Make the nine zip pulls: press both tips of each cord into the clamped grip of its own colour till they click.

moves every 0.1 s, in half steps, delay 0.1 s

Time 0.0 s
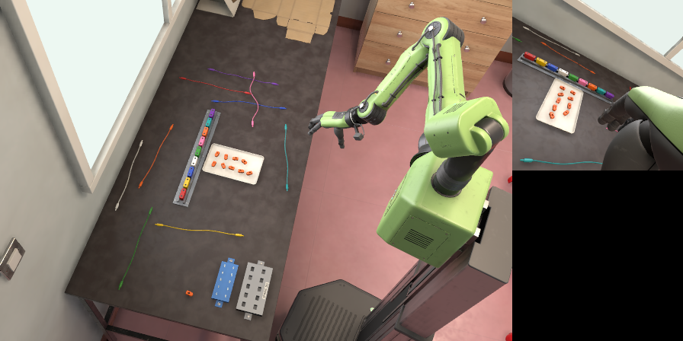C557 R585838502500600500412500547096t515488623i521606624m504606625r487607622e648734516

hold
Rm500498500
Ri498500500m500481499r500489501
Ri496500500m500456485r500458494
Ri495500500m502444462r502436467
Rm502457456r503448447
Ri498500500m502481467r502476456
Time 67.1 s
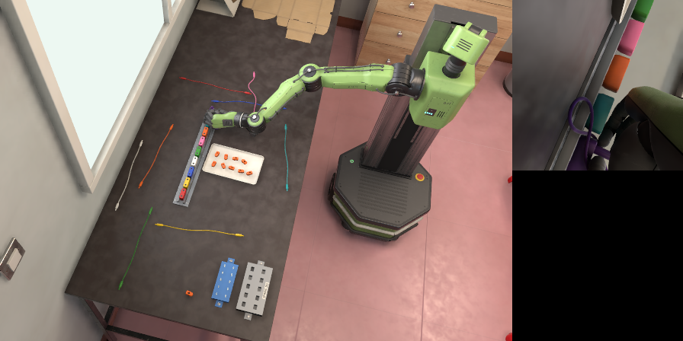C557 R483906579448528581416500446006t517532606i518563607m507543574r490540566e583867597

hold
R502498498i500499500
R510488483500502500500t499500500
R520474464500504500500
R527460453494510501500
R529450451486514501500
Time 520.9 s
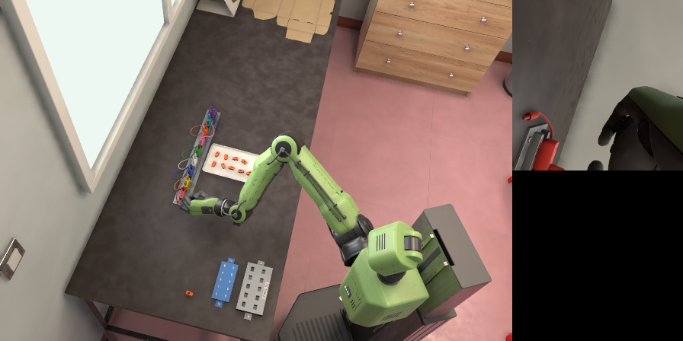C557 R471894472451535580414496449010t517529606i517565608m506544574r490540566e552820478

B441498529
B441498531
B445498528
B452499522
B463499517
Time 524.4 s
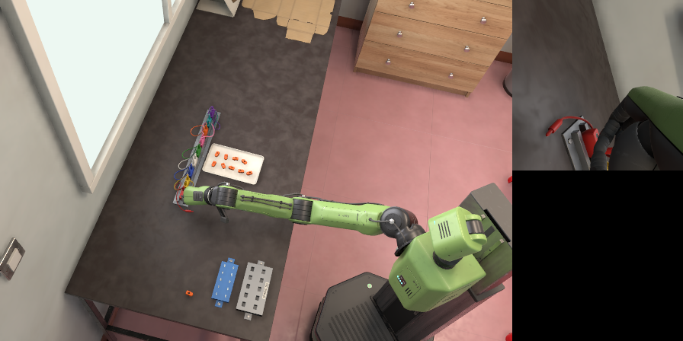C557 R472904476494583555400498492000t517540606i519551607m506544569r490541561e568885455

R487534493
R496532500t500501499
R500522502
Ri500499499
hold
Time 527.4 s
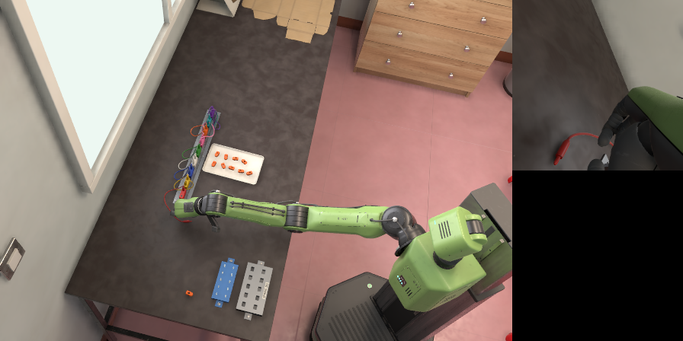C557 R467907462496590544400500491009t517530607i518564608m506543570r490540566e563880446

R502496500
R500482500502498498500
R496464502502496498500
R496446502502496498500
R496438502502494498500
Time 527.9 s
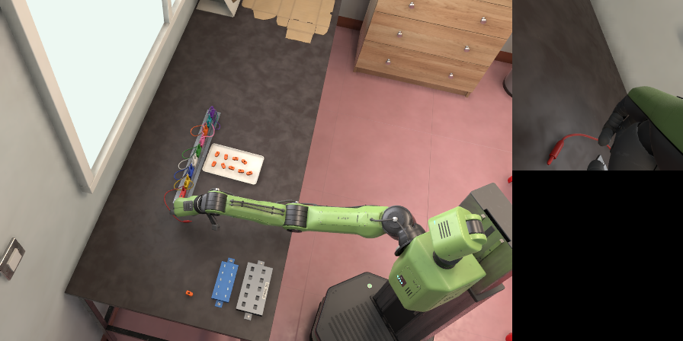C557 R466903462496590544401501490009t517530607i517565608m507543574r490540566e562878446

R498434504502492496500
R498436504502492496500
R500444504502494498500
R500454504502496498500
R500474502500498500500
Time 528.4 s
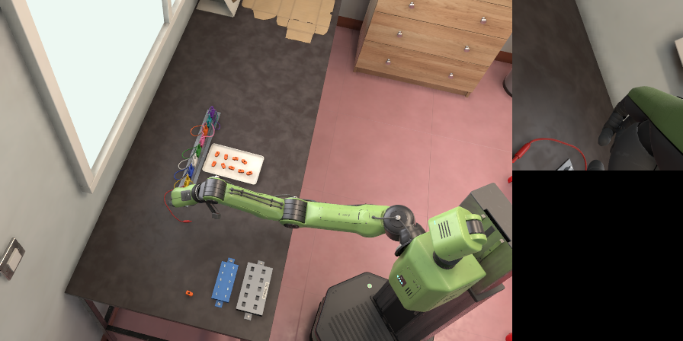C557 R466887463496589545401504484009t517530607i517565608m507543574r490540566e559868445

hold
R500500500
hold
B500500499
B500500492
B500500480
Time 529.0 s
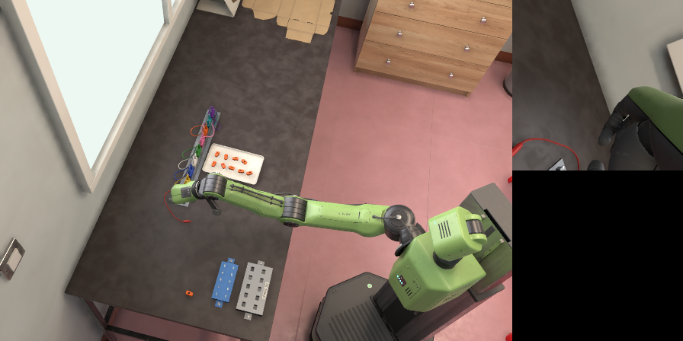C557 R466883464496589545402504483009t517530607i517565608m507543574r490540566e558865445

R500500504 B500500465
B500500452
B500500441
R502498502 B500500434
B500500429
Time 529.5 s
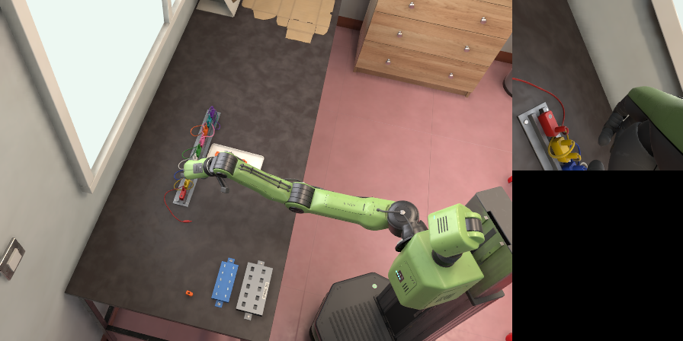C557 R477883493502589546400504497009t517530607i517565608m507543574r490540566e566865461

R500500500500500500500 B500500427
R500500500 B500500427
B500500431
B500500437
B500500447
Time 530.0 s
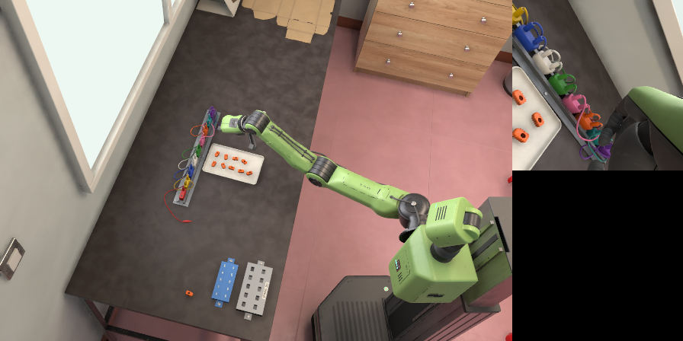C557 R511883542514589543403504524009t517530607i517565608m507543574r490540566e588865487

R500500496 B500500458
R498500496 B500500471
B500500485
R498500496 B504500496
B515500501
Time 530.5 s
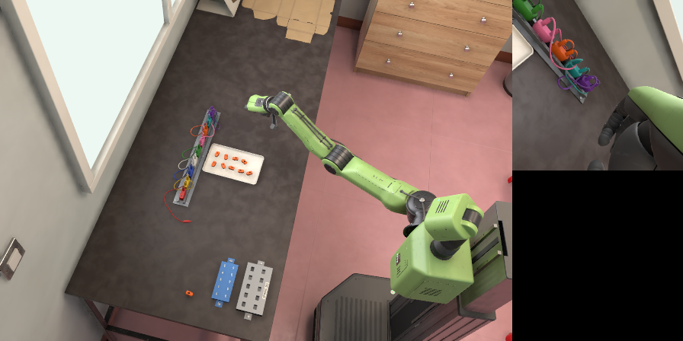C557 R532883563520589541407504537009t517530607i517565608m507543574r490540566e601865498

B529500501
R494504501500500498500 B542500501
B552500500
B558500500
R500500500 B560500500
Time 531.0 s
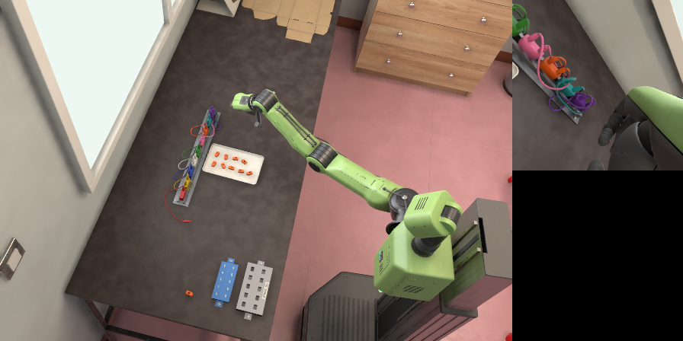C557 R515883564520589541407504537009t517530607i517565608m507543574r490540566e584865500

B558500500
B553500500
B544500500
B532500500
B518500500
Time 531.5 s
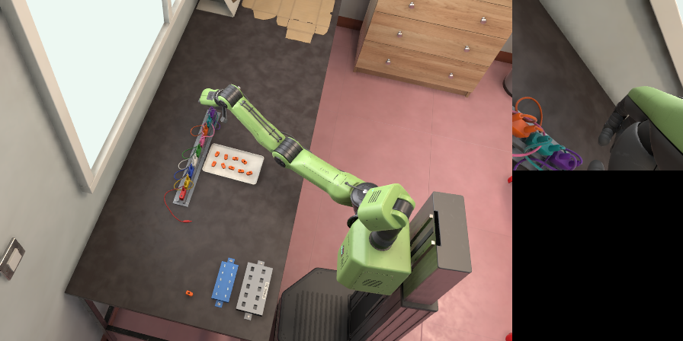C557 R485884568520589541407504537009t517530607i517565608m507543574r490540566e554865504

B506500502
B500500509
B499500521
R496500496 B499500534
B500500545
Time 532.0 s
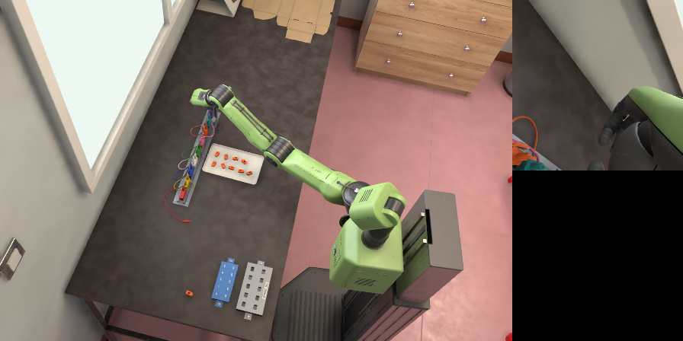C557 R477883565519589541406504534009t517530607i517565608m507543574r490540566e547865503

R498500496 B500500554
B500500562
B500500569
R500500498 B500500573
B500500576
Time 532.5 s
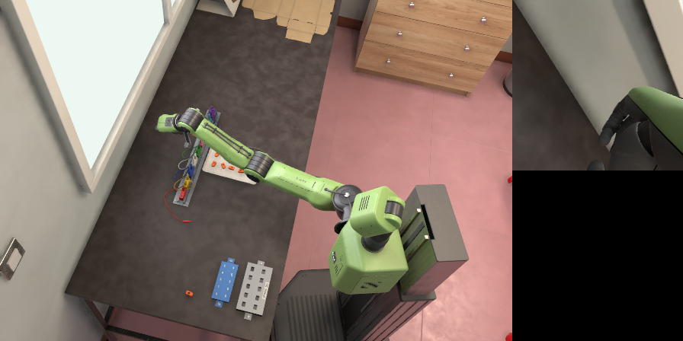C557 R446883531510589544401504513009t517530607i517565608m507543574r490540566e528865484

R500498498500498500500 B500500578
B500500579
B500500576
B500500572
B500500566
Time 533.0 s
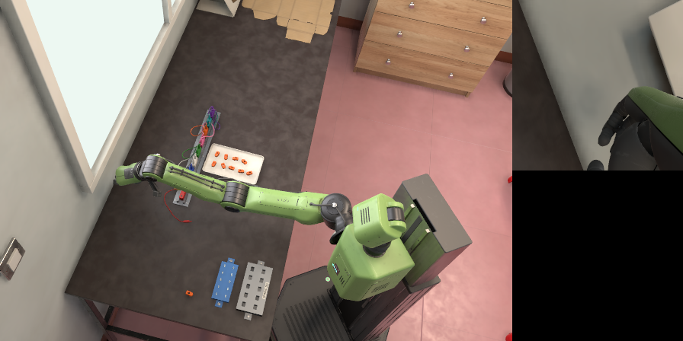C557 R416883474496589545401504484009t517530607i517565608m507543574r490540566e509865454

B500500559
B500500550
R500500502500500500500 B500500540
B500500529
R500498504 B500500518
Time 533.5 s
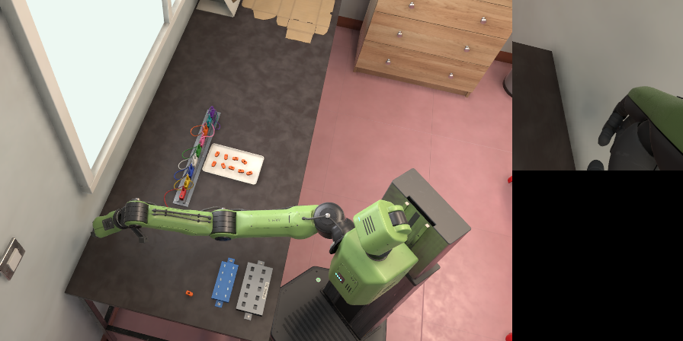C557 R406883429487589544407504464009t517530607i517565608m507543574r490540566e501865429

hold
R500500504
R500500502
hold
hold
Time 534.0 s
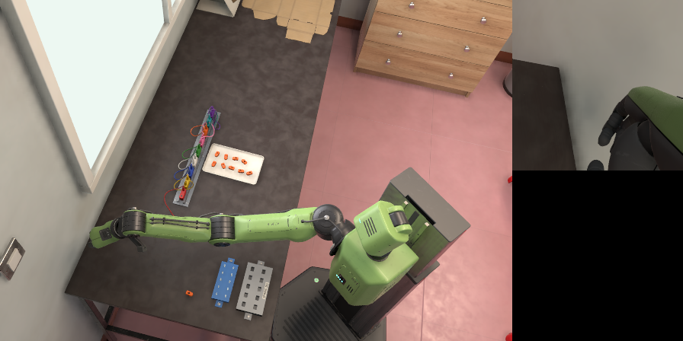C557 R405883423486589544408505461009t517530607i517565608m507543574r490540566e500865425

R501504508503502508500
R500510516506504517500
R502514522506506523500
R506514523507504527500
R511518529507504531500
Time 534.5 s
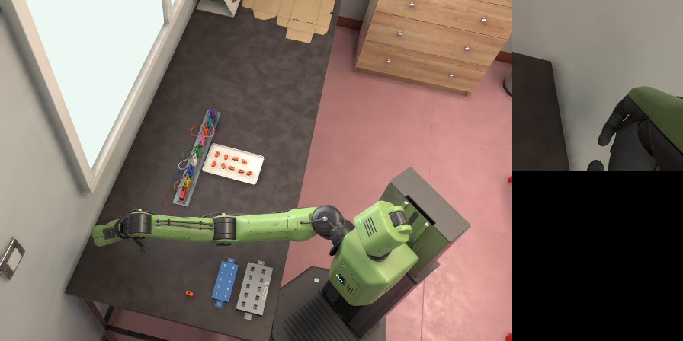C557 R405885427478586547407496463009t517530607i517565608m507543574r490540566e502874430

R513520533506502536500
R518522538504498538500
R522522540504494538500
R526524542502490534500
R529528543499484532500
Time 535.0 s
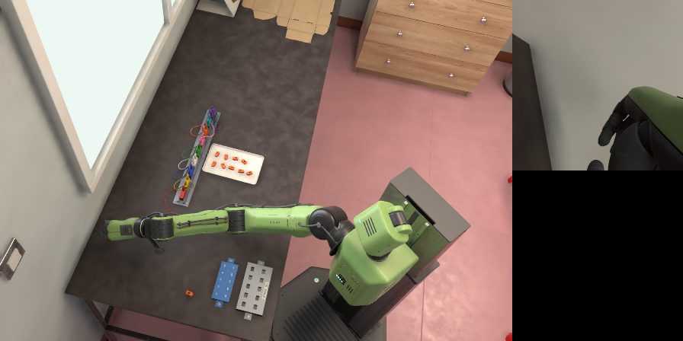C557 R408890436451571551413467462009t517530607i517565608m507543574r490540566e514891451

R530532539499478526500
R530534535496472517500
R529536527495466507500
R524534522494464499500
R522530518495464490500
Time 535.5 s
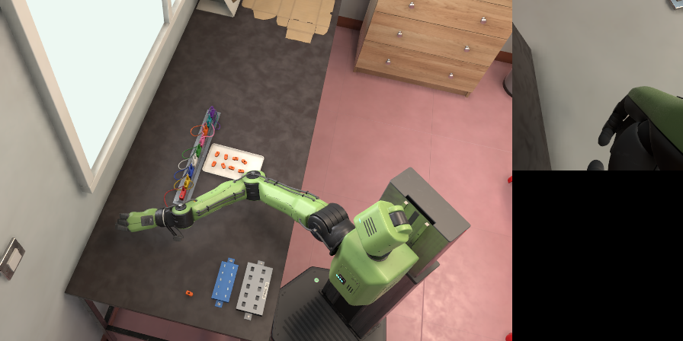C557 R415897446428560535432450446009t517530607i517565608m507543574r490540566e528882482

R518526514496466484500
R517520510496468480500
R515516509496470478500
R515512507498470476500
R517510506499472474500
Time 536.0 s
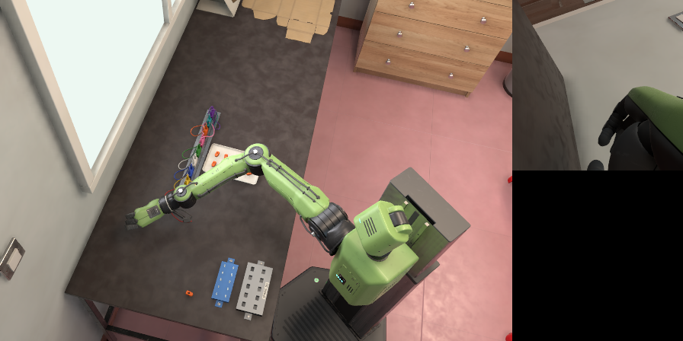C557 R420904448430571510446456429009t517530607i517565608m507543574r490540566e529858491

R519508506501474474500
R523506506501474472500
R527506507501474472500
R529504507501476472500
R533502507503476472500
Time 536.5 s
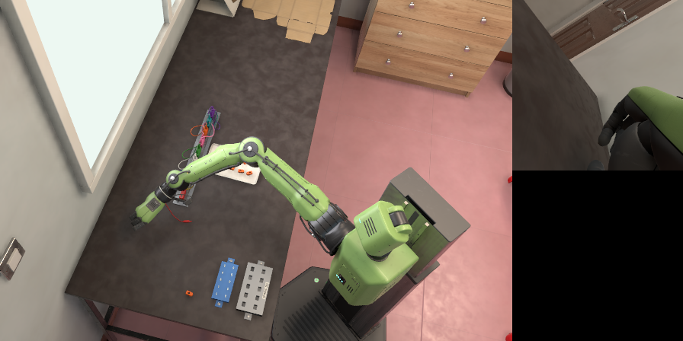C557 R426907449449586494456468416009t517530607i517565608m507543574r490540566e524843488

R537502508503476470500
R541502508503478470500
R543502510505478469500
R545502509505478469500
R549504509505478469500
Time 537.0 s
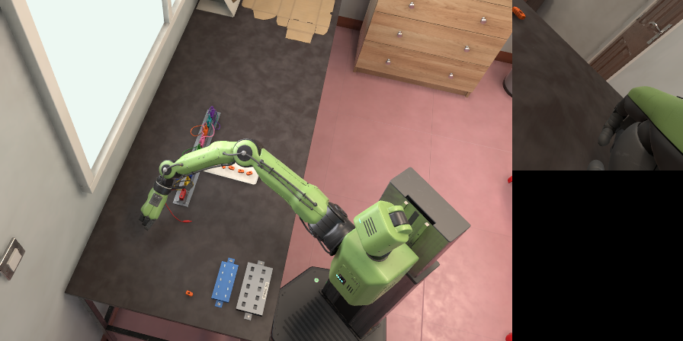C557 R437908451476596489468481407009t517530607i517565608m507543574r490540566e519836481

R551504511505480469500
R551504511507480469500
R553504511507480469500
R555504510507480469500
R553502511505480469500
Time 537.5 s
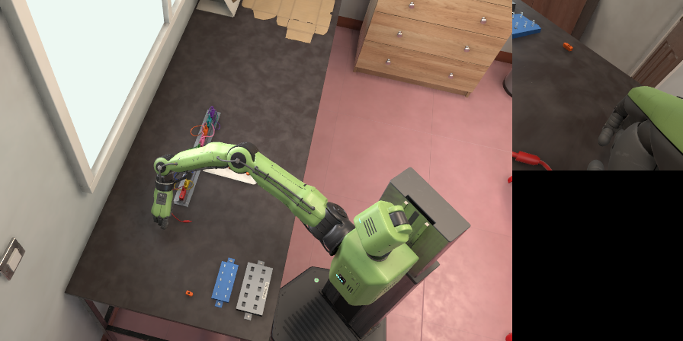C557 R452910454506599492483493402009t517530607i517565608m507543574r490540566e515835475

R549502509505480471500
R543504508505484475500
R533508507504488481500
R521520504501492494500
R508528501500496504500
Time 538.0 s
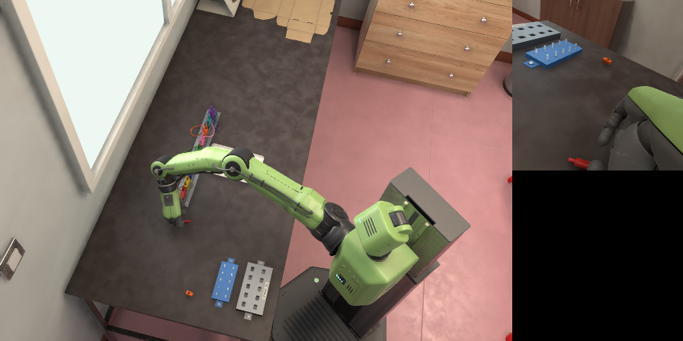C557 R465911457530595499498500400009t517530607i517565608m507543574r490540566e511836471

R502520500
hold
hold
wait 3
R498500498
hold
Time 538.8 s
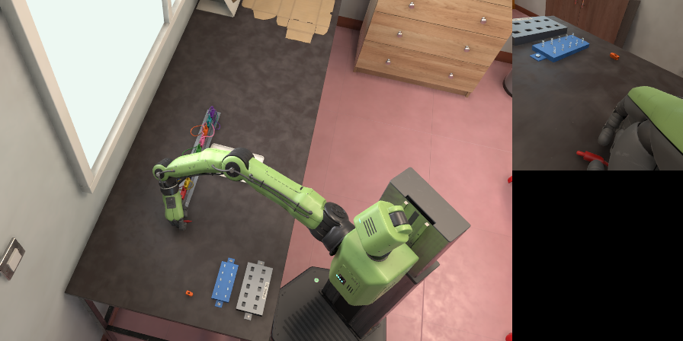C557 R466915457528596500500500400009t517530607i517565608m507543574r490540566e511837471

R500500498500500500500
hold
R500500500
hold
R500506500500500502500
R500510500
R502512500498500504500
R500512500t500502500i500497500
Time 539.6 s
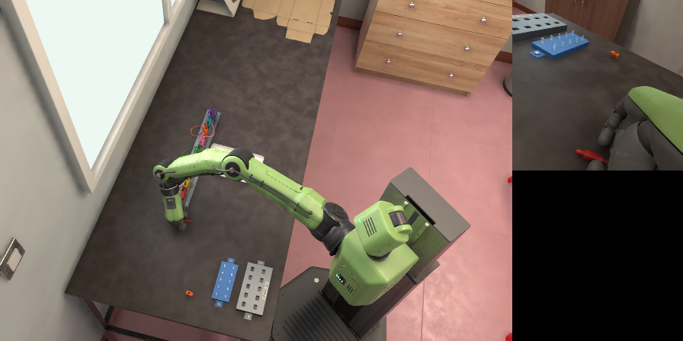C557 R466916457527596500500500400009t517530607i517565608m507543574r490540566e511837471

R500510500500500504500t501504498i501496498
R500508500t500502500i500497500
R500506500t501504498i501496498m500500499r500500499
Rt500508497i501492497m500500497r500500497
Rt501511495i502490495
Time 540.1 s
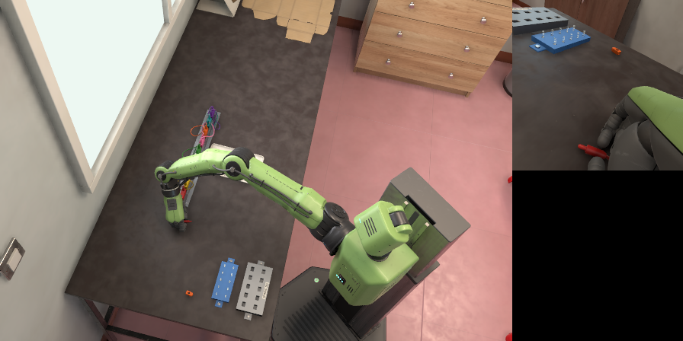C557 R466918457524597500500500400005t518533605i518561607m507543574r490540566e512837472

Rt501511496i502491496m500500497r500500497
Rt501510496i502491496m500500497r500500497
Rt500508497i501492497m500500497
Rt500509495i501490495m500500497r500500497
Rt501509495m500500497r500501497
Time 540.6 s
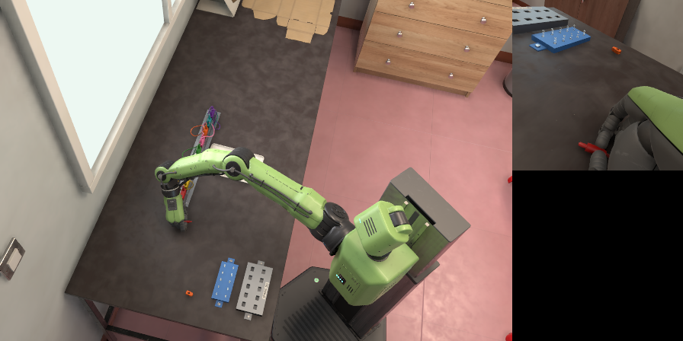C557 R466918457524597500500500400000t519539604i520557606m507543569r490540561e512837472

Rt501511494i502488493m500500497
Rm500500497r500501498
R500500500
R500488498500500496500m500501498r500501498
R498476498499500494500
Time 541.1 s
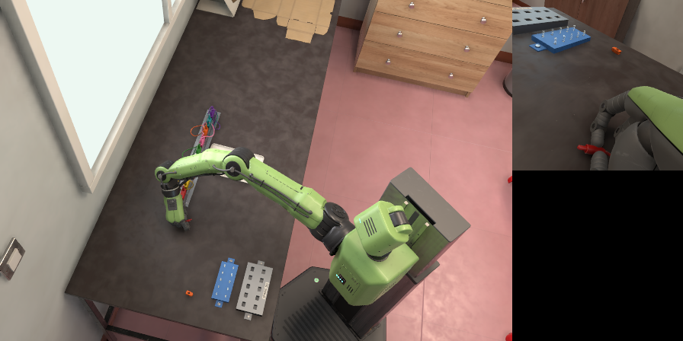C557 R466918457525597500500500400000t517539605i525556606m507543564r490542557e512837472

R489470495500502498500t503508496i495493496
R479474494499506506500t503504498i494496498m500501499r500501499
R465482492496510517500
R453488489495514527500i500495497
R446490487495518531500i501496498
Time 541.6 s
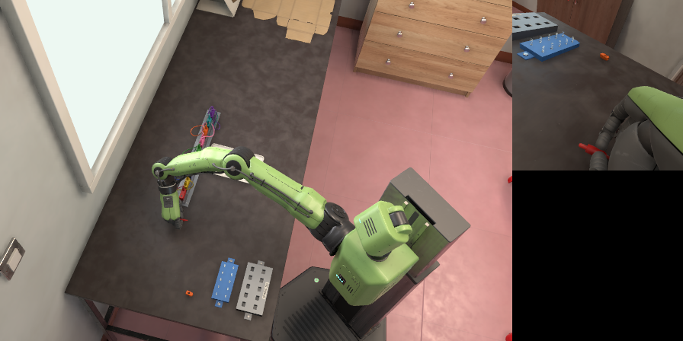C557 R461912456521598498496498400000t518538605i519556607m507545563r490543556e512835472

R444490486495518533500
R444490486495518533500t501506498i500495498
R444492488495518533500
R444492488495520533500i501494497
R446490487495520533500t502508496i502492496
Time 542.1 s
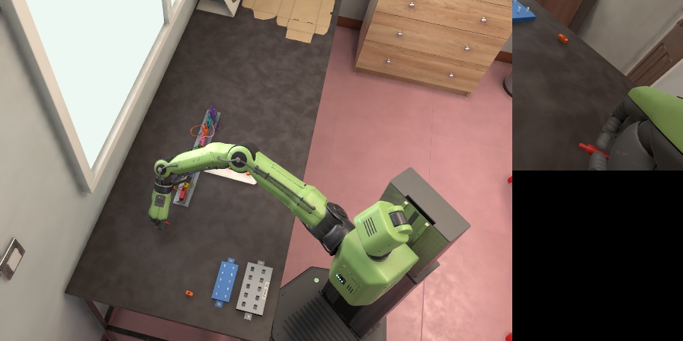C557 R445910452491599492481491402000t518538606i519556607m507545562r490543555e516834477

R450492487497520532500t502509495i502491495
R455494489497520532500t502511494i502490494
R459496490497520532500t502512493i502488492
R465498492499520532500t502514492i502487491
R469498493499522532500i502487492
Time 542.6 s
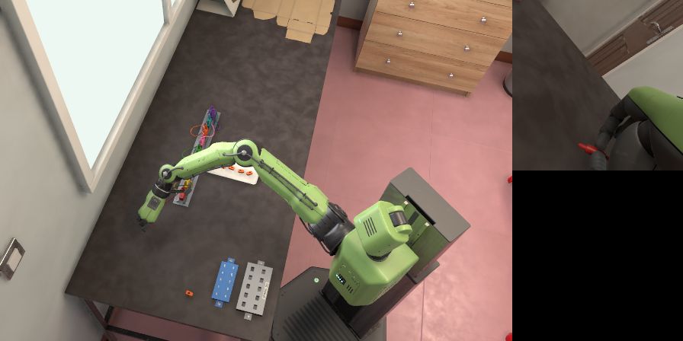C557 R431908449461592494467480408000t519538606i519556607m507545562r490543555e520836483

R471498493501524532500t502512493i503489493
R477498494503524530500t501508495i501492495
R481496496503524528500t501506497i501494497
R488496497503526528500t501505497i501495497
R492496499505528526500
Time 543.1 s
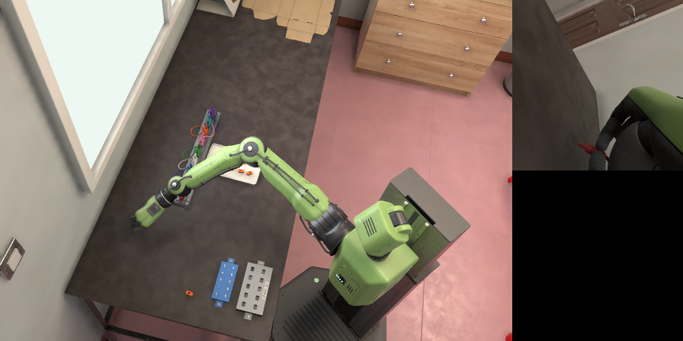C557 R423906448437577507455471416000t519538606i519556607m507545562r490543555e525845489

R496496500506530523500
R498496502508530521500
R502498504510532517500
R505500506511534513500
R509500509513536507500
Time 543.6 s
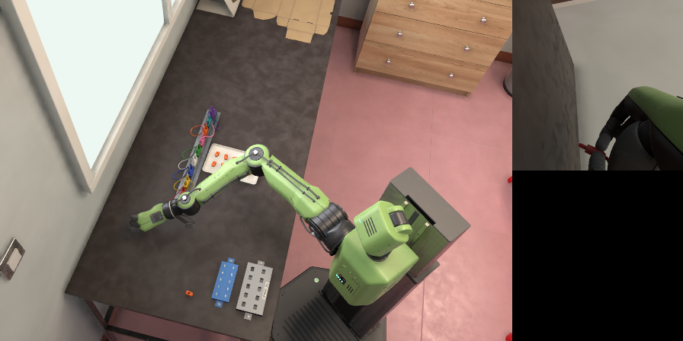C557 R422905449428562531439465429000t519538606i519556607m507545562r490543555e530863491

R513496511514536501500t500506497i501494496
R520492516516534496500i501495497
R527488523515534492500
R534484533515534490500
R540482538515532490500t501506497i501494496
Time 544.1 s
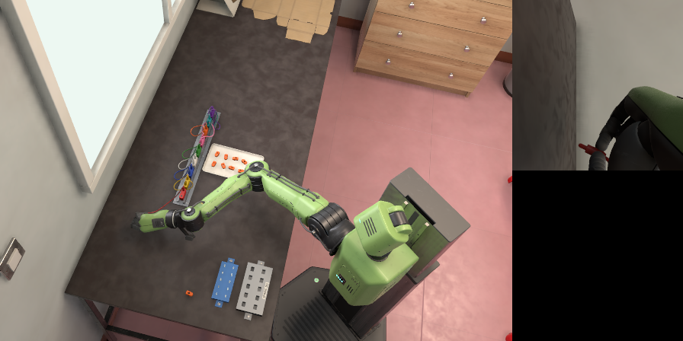C557 R427904454443557560419474448000t519538606i519556607m507545562r490543555e531879486

R547480541517532490500t501508496i502492495
R551478545517534490500t501509495i502491495
R555478547519534490500t501511494i502490494
R557478548519532492500t502512493i502488492
R557480548519532492500t502513492i502487492
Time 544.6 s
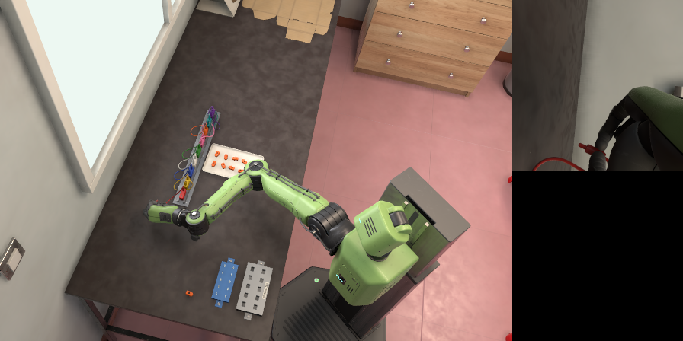C557 R441898466470550581405488472000t519538606i519556607m507545562r490543555e530876486

R557478548519532492500
R557480546519532492500
R553482545517530494500
R542496534514522495500
R529510523510512497500
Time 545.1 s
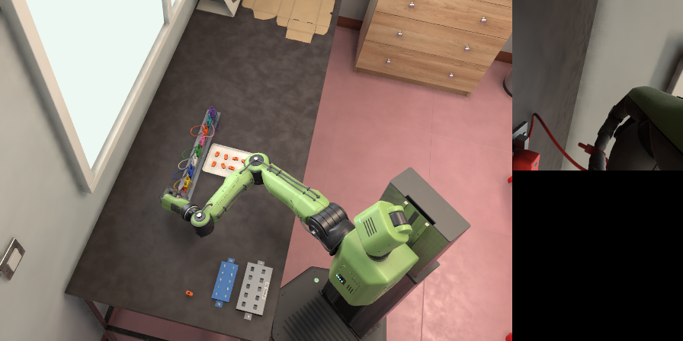C557 R457893479498536593400497499000t519538606i520556607m507545562r490543555e530870489

R515524512506502497500t501512494i501489493
R507530505502494498500t500507496i500493495
R502520500500494500500t500505497i499494496
R500506498t501505497
hold
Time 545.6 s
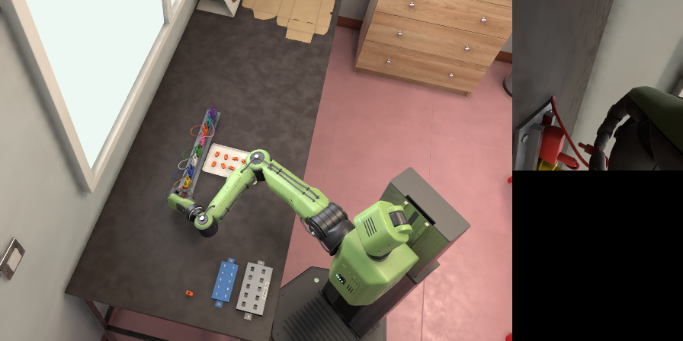C557 R461898482500531595400499501000t518538606i519556607m507545562r490543555e531868491

R500500500i501495497
R500502500t501507496i501494496
R502506500504496498500t501509495i502492495
R504510500508490495500
R504516498506490495500
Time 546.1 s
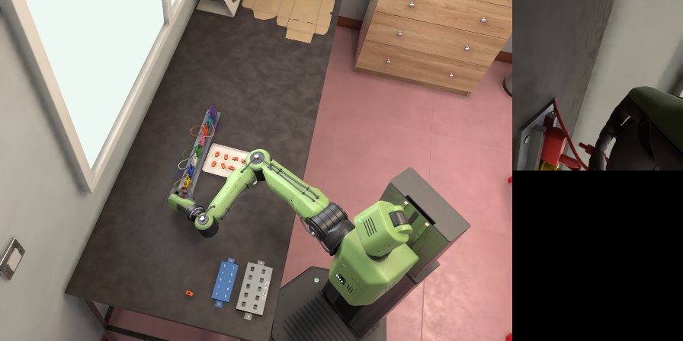C557 R461899482499530595400500499000t519538606i519556607m507545562r490543555e532868491

R502518498502492498500i501491495
R500514500500494500500
R500510500500496500500
R500508498500496500500
R500508498500496500500
